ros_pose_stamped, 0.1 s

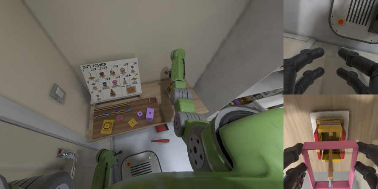R 621 -449 1018, -1 -20 -98, 100 -2 0, 79, tips 18 -49 147, 18 47 147, -18 47 147, -18 -48 147. L 196 190 691, 0 0 -100, -98 -20 0, 21, tips 18 18 146, 18 -18 147, -18 -18 147, -18 18 147. Base. Head -14 53. Camera 105 -19 1620, 58 -14 -80, -24 -97 0
right_pose: {position: {x: 0.6211, y: -0.4485, z: 1.0182}, orientation: {x: 0.710, y: 0.697, z: -0.073, w: 0.070}}
right_gripper: {position: 0.0793}
right_thumb: {thumb_x: 0.0184, thumb_y: -0.0487, thumb_z: 0.1466}
right_index: {index_x: 0.0184, index_y: 0.0466, index_z: 0.1466}
right_middle: {middle_x: -0.0184, middle_y: 0.0471, middle_z: 0.1466}
right_ring: {ring_x: -0.0184, ring_y: -0.0482, ring_z: 0.1466}
left_pose: {position: {x: 0.1961, y: 0.1901, z: 0.6907}, orientation: {x: -0.774, y: 0.634, z: 0.001, w: 0.002}}
left_gripper: {position: 0.0205}
left_thumb: {thumb_x: 0.0184, thumb_y: 0.0184, thumb_z: 0.1464}
left_index: {index_x: 0.0184, index_y: -0.0181, index_z: 0.1468}
left_middle: {middle_x: -0.0184, middle_y: -0.0181, middle_z: 0.1468}
left_ring: {ring_x: -0.0184, ring_y: 0.0180, ring_z: 0.1466}
base: {forward: 0.0000, left: 0.0000, turn_left: 0.000}
head: {pan: -0.242, tilt: 0.930}

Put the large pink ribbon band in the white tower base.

right_pose: {position: {x: 0.6211, y: -0.4469, z: 0.9851}, orientation: {x: 0.707, y: 0.700, z: -0.071, w: 0.075}}
right_gripper: {position: 0.0644}
right_thumb: {thumb_x: 0.0184, thumb_y: -0.0347, thumb_z: 0.1458}
right_index: {index_x: 0.0184, index_y: 0.0252, index_z: 0.1445}
right_middle: {middle_x: -0.0184, middle_y: 0.0262, middle_z: 0.1445}
right_ring: {ring_x: -0.0184, ring_y: -0.0250, ring_z: 0.1446}
left_pose: {position: {x: 0.1961, y: 0.1903, z: 0.6906}, orientation: {x: -0.774, y: 0.634, z: 0.000, w: 0.001}}
left_gripper: {position: 0.0207}
left_thumb: {thumb_x: 0.0184, thumb_y: 0.0183, thumb_z: 0.1464}
left_index: {index_x: 0.0184, index_y: -0.0177, index_z: 0.1469}
left_middle: {middle_x: -0.0184, middle_y: -0.0177, middle_z: 0.1469}
left_ring: {ring_x: -0.0184, ring_y: 0.0177, ring_z: 0.1469}
